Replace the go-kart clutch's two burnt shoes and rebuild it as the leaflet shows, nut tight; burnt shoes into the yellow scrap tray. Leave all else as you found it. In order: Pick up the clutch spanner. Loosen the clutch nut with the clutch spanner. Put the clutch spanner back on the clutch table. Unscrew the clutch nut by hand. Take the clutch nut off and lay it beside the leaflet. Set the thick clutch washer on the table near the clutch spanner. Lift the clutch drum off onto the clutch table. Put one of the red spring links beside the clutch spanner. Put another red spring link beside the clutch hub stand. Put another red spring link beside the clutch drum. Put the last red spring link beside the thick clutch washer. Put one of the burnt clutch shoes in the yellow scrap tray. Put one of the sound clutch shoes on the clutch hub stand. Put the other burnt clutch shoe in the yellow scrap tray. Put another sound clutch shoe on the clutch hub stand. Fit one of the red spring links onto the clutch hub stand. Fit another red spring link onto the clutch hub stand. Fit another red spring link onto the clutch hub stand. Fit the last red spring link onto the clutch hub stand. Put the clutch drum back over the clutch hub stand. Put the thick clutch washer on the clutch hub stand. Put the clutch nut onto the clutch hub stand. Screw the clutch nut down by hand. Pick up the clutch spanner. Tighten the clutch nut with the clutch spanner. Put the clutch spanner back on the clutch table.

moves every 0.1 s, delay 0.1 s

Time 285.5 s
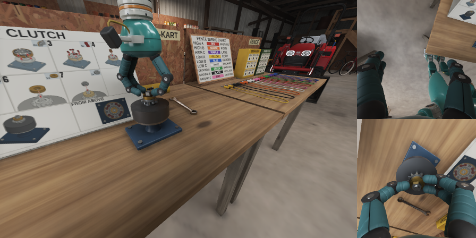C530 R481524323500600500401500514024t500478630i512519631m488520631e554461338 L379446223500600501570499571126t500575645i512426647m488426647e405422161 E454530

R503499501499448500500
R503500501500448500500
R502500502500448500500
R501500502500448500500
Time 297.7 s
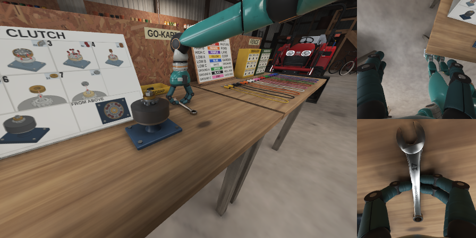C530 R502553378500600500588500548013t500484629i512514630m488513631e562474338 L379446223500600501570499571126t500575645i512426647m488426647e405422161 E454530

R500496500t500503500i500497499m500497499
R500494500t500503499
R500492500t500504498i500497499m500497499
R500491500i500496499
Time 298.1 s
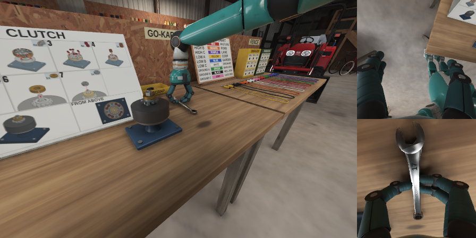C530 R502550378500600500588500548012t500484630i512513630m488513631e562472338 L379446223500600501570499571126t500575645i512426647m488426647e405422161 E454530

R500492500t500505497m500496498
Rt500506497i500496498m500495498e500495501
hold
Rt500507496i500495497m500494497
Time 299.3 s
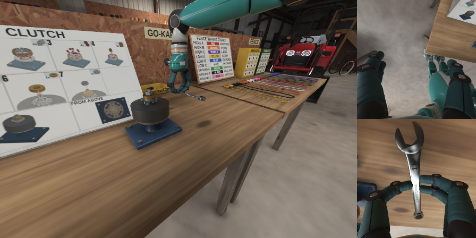C530 R501535373500600500555500583011t500484630i512513631m488513631e566465338 L379445223500600501570499571126t500575645i512426647m488426647e404422161 E454530

R494477486500471499500t500511493i500491495
R493479486500471499500e500488499
R492481485500471500500
R491483485499471500500
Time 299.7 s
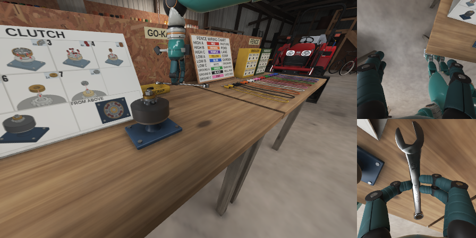C530 R498526367501600501513499599011t500484630i512513631m488513631e566460337 L379445223500600501570499571126t500575645i512426647m488426647e405422161 E454530

R490486485499471499500
R488486485500471499500
R488488484500470500500
R488490484500471500500
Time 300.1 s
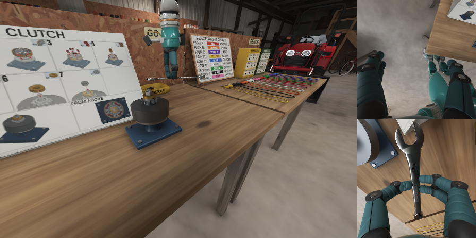C530 R493520360501600502468499595011t500484630i512513631m488513631e564459338 L379445223500600501570499571126t500575645i512426647m488426647e404422161 E454530

R487490485500471500500
R486491485500471500500e491495500
R487492485500471499500
R487493485500471499500
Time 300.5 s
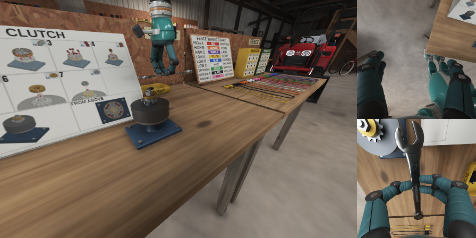C530 R487516354501600502431499572011t500484630i512513631m488513631e561457338 L379445223500600501570499571126t500575645i512426647m488426647e405422161 E454530

R486494486500470500500
R486494487500470500500
R487494487500471500500
R487494488500471500500
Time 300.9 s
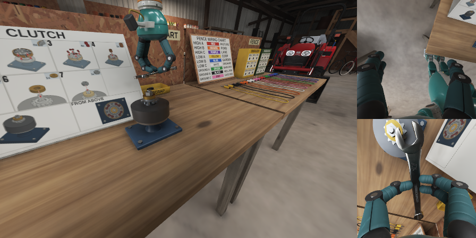C530 R481514347499600503406498534011t500484630i512513631m488513631e556458338 L379446223500600501570500571126t500575645i512426647m488426647e405422161 E454530

R488495490500471500500
R491497493500474500500
R495500495500480500500
R498501497500487500500e499498500
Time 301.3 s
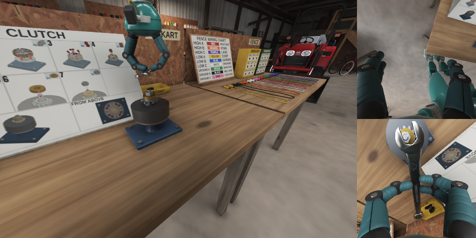C530 R478513344498600503400498496011t500484630i512513631m488513631e553458338 L379446223500600501570499571126t500575645i512426647m488426647e405422161 E454530

R499501499500494500500
hold
hold
hold
R500506505499500503500t500512492i500490494m500489494
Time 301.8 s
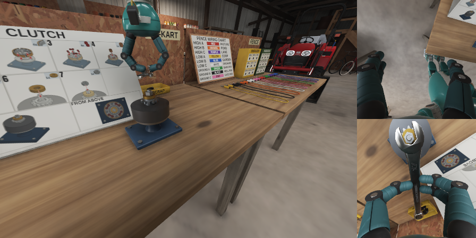C530 R477513344498600503400498491011t500484630i512513631m488513631e553458338 L379445223500600501570499571126t500575645i512426647m488426647e405422161 E454530

R499513509498500506500t500513492
R499516510498500507500i500489494
R498516509499500507500
R499515506
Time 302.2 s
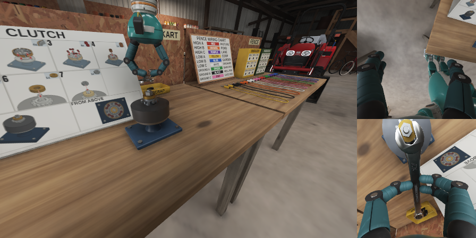C530 R476518347490599500401490491011t500484630i512513631m488513631e557461338 L379445223500600501570499571126t500575645i512426647m488426647e404422161 E454530

R500512502m500489493
R500507500
hold
R500500500
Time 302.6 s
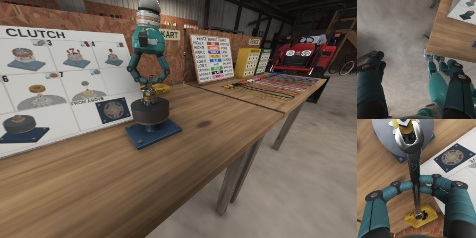C530 R476523348488599500401488491011t500484630i512513631m488513631e558463338 L379445223500600501570499571126t500575645i512426647m488426647e404422161 E454530

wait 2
R501500498500501501500
R501500495
R502499495
R502500494
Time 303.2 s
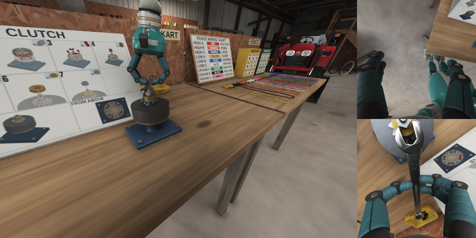C530 R477523347487599500401487492011t500484630i512513631m488513631e559463338 L379445223500600501570499571126t500575645i512426647m488426647e404422161 E454530

R502500493
R500499500500500500500
R499499500
hold
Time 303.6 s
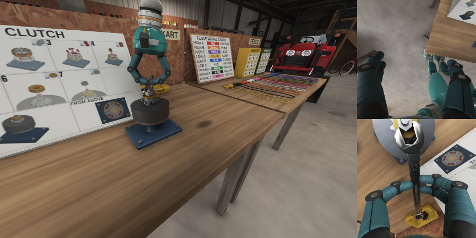C530 R477523347487599500401487492011t500484630i512513631m488513631e559463338 L379445223500600501570500571126t500575645i512426647m488426647e404422161 E454530

hold
hold
hold
R500500499
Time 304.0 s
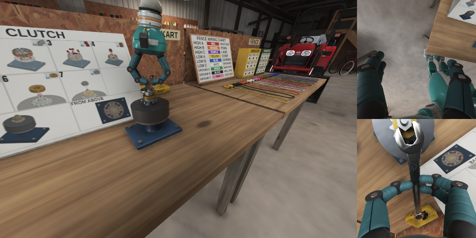C530 R477523347487599501401487492011t500484630i512513631m488513631e559463338 L379445223500600501570499571126t500575645i512426647m488426647e404422161 E454530

R500501499500499499500
hold
R500500498
hold
R500500497
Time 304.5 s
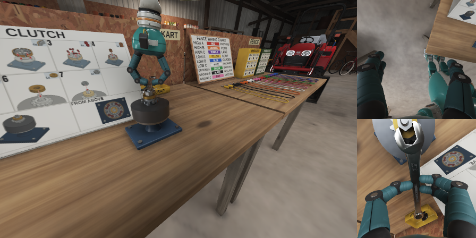C530 R477523347488599500401488491011t500484630i512513631m488513631e559463338 L379445223500600501570499571126t500575645i512426647m488426647e405422161 E454530

R499500497
R499500496
R500500495
R500499499
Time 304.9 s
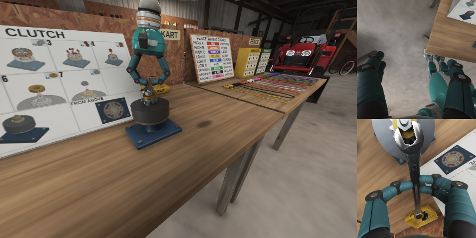C530 R477523347487599501401488491011t500484630i512513631m488513631e559463338 L379445223500600501570500571126t500575645i512426647m488426647e405422161 E454530

hold
hold
hold
hold
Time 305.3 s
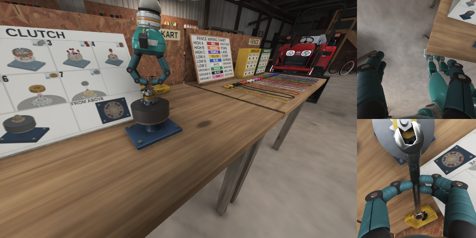C530 R477523347488599500401488491011t500484630i512513631m488513631e558463338 L379445223500600501570499571126t500575645i512426647m488426647e404422161 E454530

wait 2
R501500499
R502500499
hold
R502499498
R501500497
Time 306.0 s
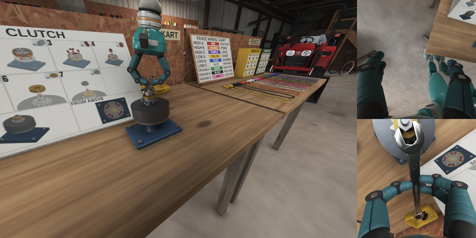C530 R477523347487599500401487491011t500484630i512513631m488513631e559463338 L379445223500600501570499571126t500575645i512426647m488426647e405422161 E454530

R498500496
R498500495500500500500
hold
R501500494
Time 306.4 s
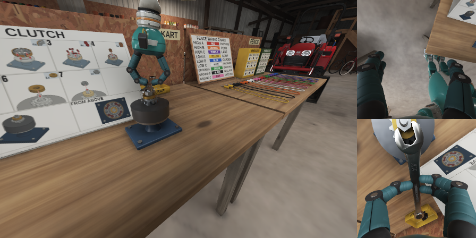C530 R477523347487599501401487492011t500484630i512513631m488513631e559463338 L379445223500600501570500571126t500575645i512426647m488426647e404422161 E454530

R502500494
R500499499
hold
hold
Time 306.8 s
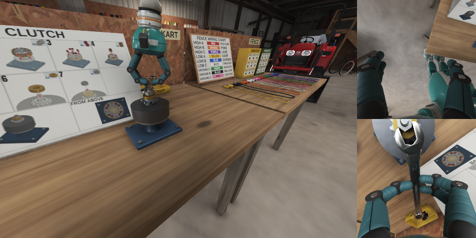C530 R477523347487599500401487492011t500484630i512513631m488513631e559463338 L379445223500600501570500571126t500575645i512426647m488426647e404422161 E454530

hold
hold
hold
R498499503
R497498506
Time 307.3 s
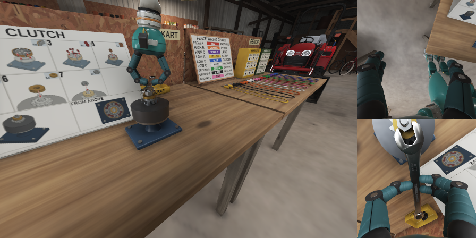C530 R477523347487599500401487491011t500484630i512513631m488513631e558463338 L379445223500600501570499571126t500575645i512426647m488426647e404422161 E454530

R499491504
R501485500
R502483495
R503485492
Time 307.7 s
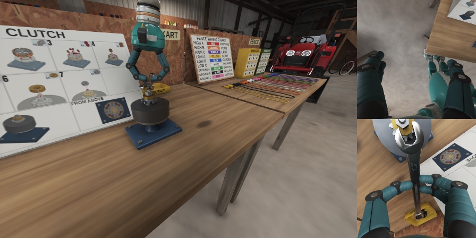C530 R476519348487599501401487492011t500484630i512513631m488513631e558461338 L379445223500600501570499571126t500575645i512426647m488426647e405422161 E454530

R504486491
R504488491
R502493495
R500497498
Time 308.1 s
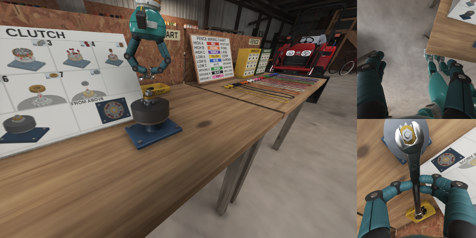C530 R478513344487599501401487492011t500484630i512513631m488513631e560459338 L379445223500600501570499571126t500575645i512426647m488426647e404422161 E454530

hold
hold
R502502502500503500500
R505505503500507500500
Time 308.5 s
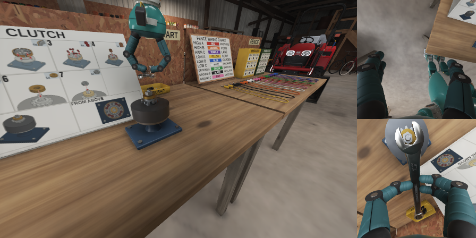C530 R478513344487599501401487493011t500484630i512513631m488513631e560459338 L379445223500600501570499571126t500575645i512426647m488426647e405422161 E454530

R508507505500511500500
R510509506500514501500
R511510507500516500500
R510509506500515500500
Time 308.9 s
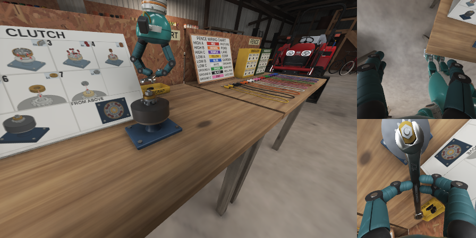C530 R482517347488599503402487513011t500484630i512513631m488513631e564460338 L379445223500600501570499571126t500575645i512426647m488426647e404422161 E454530

R507508505500511500500
R505508504501508500500
R502509502
R501510500500501500500
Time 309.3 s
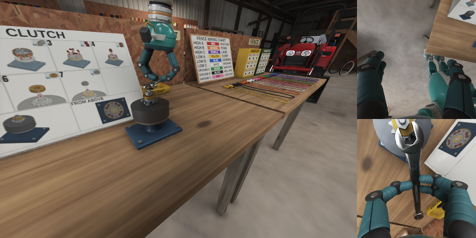C530 R484521349488599505404487526011t500484630i512513631m488513631e566461338 L379445223500600501570499571126t500575645i512426647m488426647e404422161 E454530

R500507500
hold
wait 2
R500499499
R500499497500500498500
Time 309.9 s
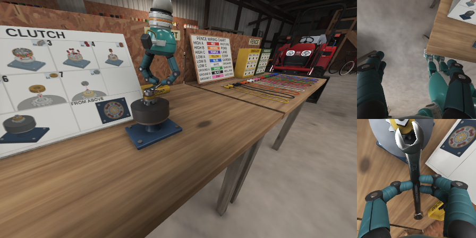C530 R484523349488599505404487526011t500484630i512513631m488513631e566462338 L379445223500600501570499571126t500575645i512426647m488426647e404422161 E454530

R500499496
R500500495
R500500493499500500500
R499500492
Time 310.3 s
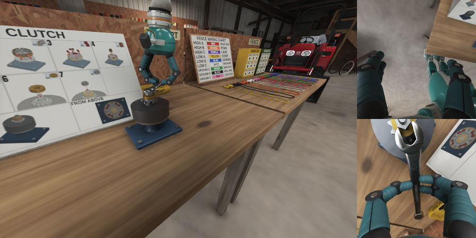C530 R484523347490599505404489526011t500484630i512513631m488513631e565462338 L379445223500600501570500571126t500575645i512426647m488426647e404422161 E454530

R500500500500500500500
R499500500
hold
hold
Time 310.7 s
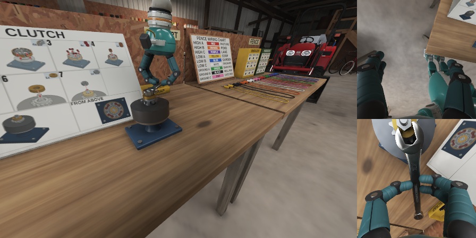C530 R484523347490599505404489526011t500484630i512512631m488513631e565462338 L379445223500600501570499571126t500575645i512426647m488426647e404422161 E454530

hold
hold
R499499499
hold
R500498498499500500500
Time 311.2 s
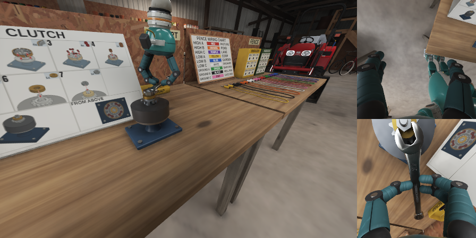C530 R484523347490599505404489526011t500484630i512512631m488513631e565462338 L379445223500600501570499571126t500575645i512426647m488426647e404422161 E454530

hold
R500499497
R498499497
R497499497
